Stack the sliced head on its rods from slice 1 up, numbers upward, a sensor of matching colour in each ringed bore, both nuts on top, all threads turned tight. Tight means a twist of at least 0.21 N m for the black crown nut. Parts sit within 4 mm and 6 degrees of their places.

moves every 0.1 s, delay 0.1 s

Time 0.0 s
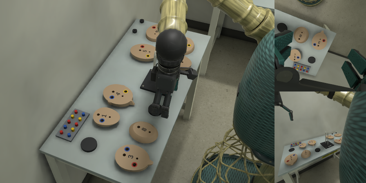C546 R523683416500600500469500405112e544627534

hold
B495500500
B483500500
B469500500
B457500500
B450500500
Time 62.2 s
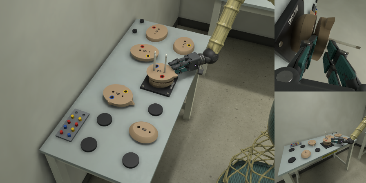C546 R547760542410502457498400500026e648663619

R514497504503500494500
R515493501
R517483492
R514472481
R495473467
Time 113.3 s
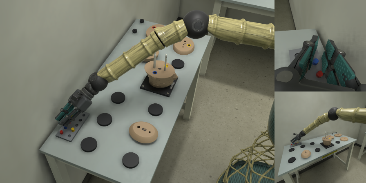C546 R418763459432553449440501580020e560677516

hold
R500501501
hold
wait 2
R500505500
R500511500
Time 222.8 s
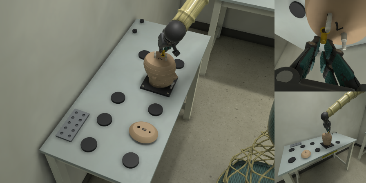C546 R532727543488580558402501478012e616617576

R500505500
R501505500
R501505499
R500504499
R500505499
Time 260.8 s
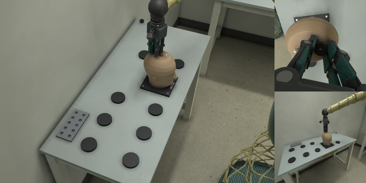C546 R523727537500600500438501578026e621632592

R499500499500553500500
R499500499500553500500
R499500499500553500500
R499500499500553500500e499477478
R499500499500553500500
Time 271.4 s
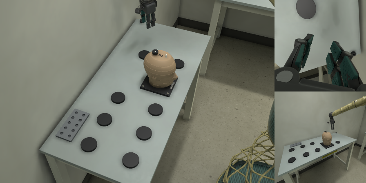C546 R515737610507598517447489584042e626645603

R495518543503468497500
R495519543503468497500
R495520544503468496500
R495522545502468496500
R495523546502469497500
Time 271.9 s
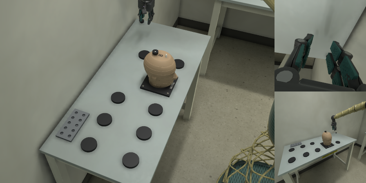C546 R512749637501597524406493532042e625659608

R495524547503469498500
R495525548503468497500
R495526548503470497500
R495527544502473498500
R496523533502482499500
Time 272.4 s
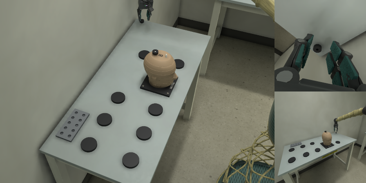C546 R510763664493597524403499475042e622676610

R497517520502491500500
R497508508
hold
hold
hold
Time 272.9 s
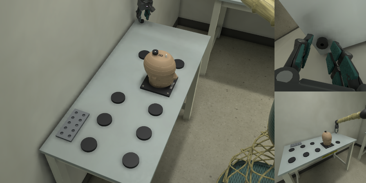C546 R509769672490596524407500463042e620681610

R498505499
R497510499500499500500
R497513498
R499512499
R500506499
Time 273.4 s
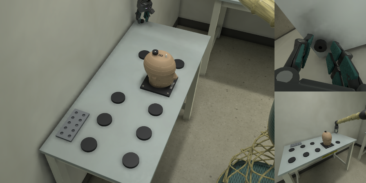C546 R508773672490597524407500462042e618684609

R500501499
R500499499
hold
R501499500500500500460
R500499500500500500460
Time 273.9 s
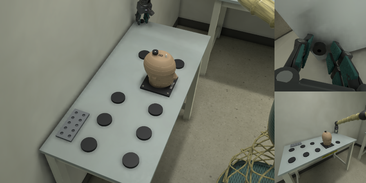C546 R508775672490596524407500462038e618685609

R500499499500500500461
hold
R500498499
R500493500
R501487498
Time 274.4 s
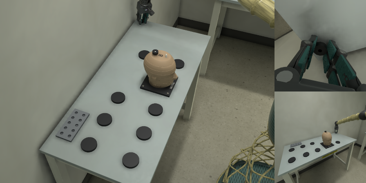C546 R508775672490597524407500462025e618685609

R502479490
R504473479500499500500
R506470465500498500500
R509470453500497500500e525463507
R510471447500496500500e524466506
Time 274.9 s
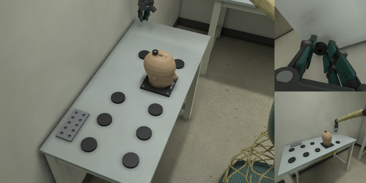C546 R510761658488596525409499460025e628670612

R510472446499496499500e522472504
R510475446499496499500
R510476445499496499500
R510476445499495499500
R510475444499495499500
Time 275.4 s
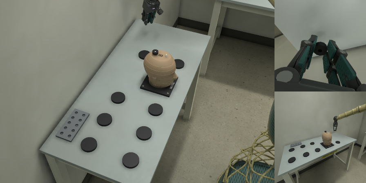C546 R516747628486596524412499452025e639656614

R510476444499495499500
R510477444499495499500
R510478444499495499500
R510478443499495499500
R510479443499495499500
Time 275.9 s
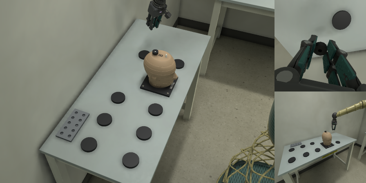C546 R522735601485596523417500445025e643648612

R510480443500495500500
R510480443500496500500
R510481443499496499500
R510481442499495499500
R510483442499495499500
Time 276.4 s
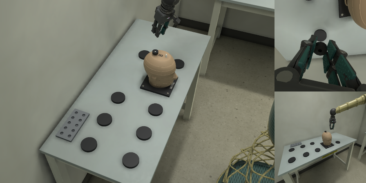C546 R528724570483596522422500438025e643638608

R510485441499496499500
R510488441500496500500
R509492443500496500500
R509498448499497499500e482491484
R507507463499498499500
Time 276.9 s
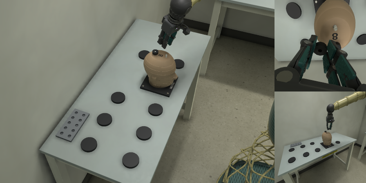C546 R534718539481596521427500432025e636627598

R504512479
R501509491499499500500
hold
R500500499
hold
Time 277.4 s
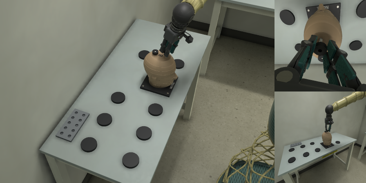C546 R536722531481596520428500431025e631627595

hold
R500502499
R501503500
R501504500
R500505500
R500505499
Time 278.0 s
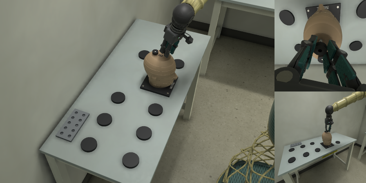C546 R536723530481596520428500430025e630627595

R500504499
R500505499
R500506499
R500505499
R500503499
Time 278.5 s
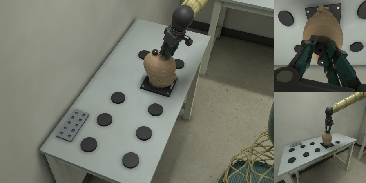C546 R536726530482596520428500431025e629628595

R500502499
R500500499
hold
hold
R500500499500500500510
R500500499500500500509
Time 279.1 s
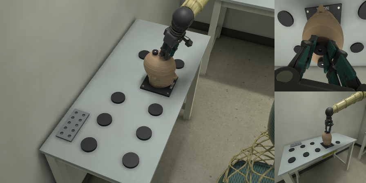C546 R536727531481596520428500431025e629629595

hold
hold
R500499500498500499500
R499499500495500496500
R498500501492500493500
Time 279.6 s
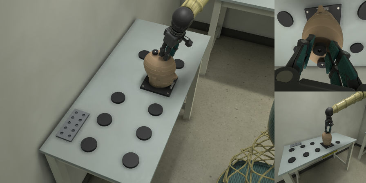C546 R536727530482597519428500431034e629629595

R498501501490500490500
R499500501489500489500
R499499501491500491500
R499500500495500495500
R499500500498500498500
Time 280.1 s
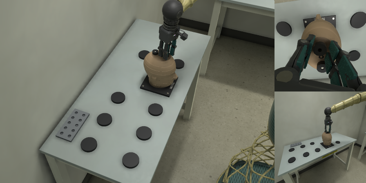C546 R535727531499600501428500431034e628636599

R500500499
hold
hold
R500500500500500500466
hold
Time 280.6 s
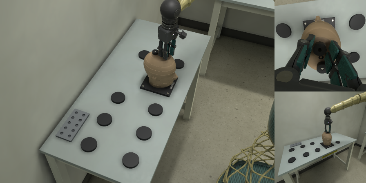C546 R535726531501600499428500430034e628637599

hold
hold
hold
hold
R499500499500511501500
R500500499500532500500
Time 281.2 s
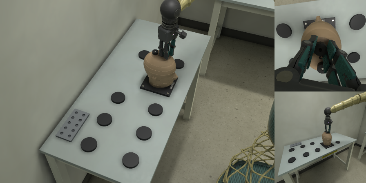C546 R535727531501600500428500431025e628637599

R500500499500546500500
R500500499500550501500
R500500499500550500500
R500500499500550500500
R500500499500550501500
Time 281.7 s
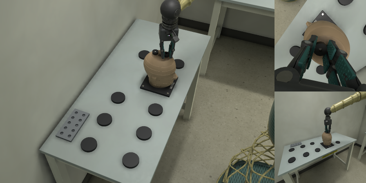C546 R535727531501600500400501504025e628629595

R500500499500550500500e500478484
R500500499500550500500
R500500499501550500500
R500500499500550500500
R500500499500550500500
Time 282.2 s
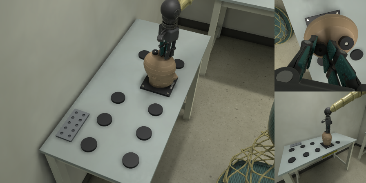C546 R535727531500600499455501589025e629616585

R500500499501550500500e498475473
R500500499500550500500
R500500499500550500500e497475469
R500500499500550500500
R500500499500550500500
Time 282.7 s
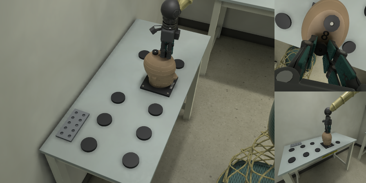C546 R535727531500600499548501588025e627603569

R500500499500550500500
R500500499500550500500e494479460
R499500499500550500500
R499500499500549500500
R500500499500549500500
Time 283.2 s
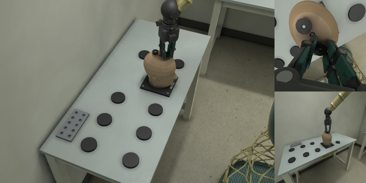C546 R535727531500600499599500510025e625592549

R500500499501550500500e492486454
R499500499501550500500
R499500499500550500500e494494470
R499500499500550500500e497498488
R499500499500538500500e498500498
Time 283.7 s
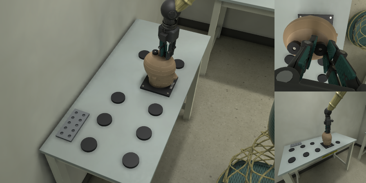C546 R535727531500600499565499424025e622587532

R499500499500517500500
hold
R499500499500500500500
hold
R500500500
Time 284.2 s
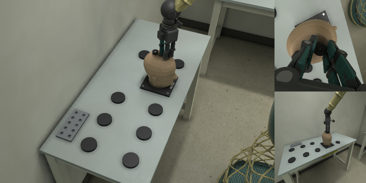C546 R535727531500600499543499410025e622587531

hold
hold
hold
R500500499500500500510
hold
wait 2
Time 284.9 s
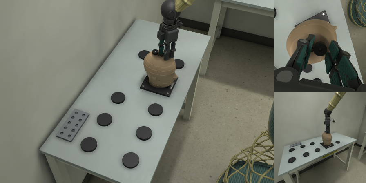C546 R535727531500600499543499410035e622587532

R500500500500491500500
R499500500500471500500
R499500500500455500500
R500501500500450500500
R501500500500450500500
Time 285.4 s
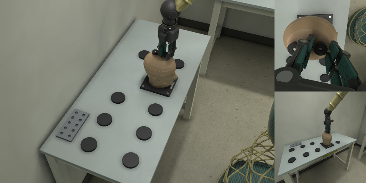C546 R535727531500600499581499441035e624590542

R501499499500450500500e505517539
R500500499500449500500
R500500500500449500500
R500500500500450500500
R500500500500450500500
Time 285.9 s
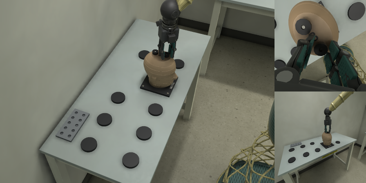C546 R535727531500600499594500535035e627600564

R500500500500450500500
R500500500500450500500e502523527
R500500500500449500500
R501500499500449500500
R501501499500450500500
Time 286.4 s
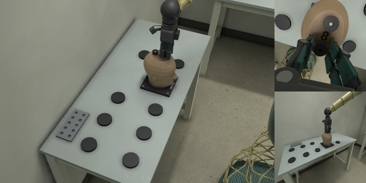C546 R535727531500600500523500597035e628613581

R500500500500450500500
R500500500500449500500
R500500499500449500500
R500500499500450500500
R499500500500450499500
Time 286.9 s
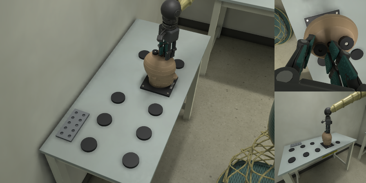C546 R535727531500600500432500573035e628625592

R499501500500449499500
R500500500500449500500
R500500499500449500500
R500500499500450500500
R499500500500450500500
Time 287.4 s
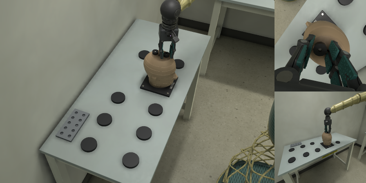C546 R535727531501600500401501484035e628636599

R500500499500449500500
R500500499500449500500
R500500499500450500500
R500500500500450500500
R500500499500449500500
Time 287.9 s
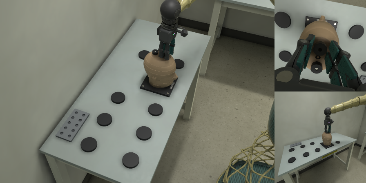C546 R535727531500600500467500406035e627645604

R500500499500449500500
R500500499500449500500
R500500499500457500500
R500500500500477500500
hold
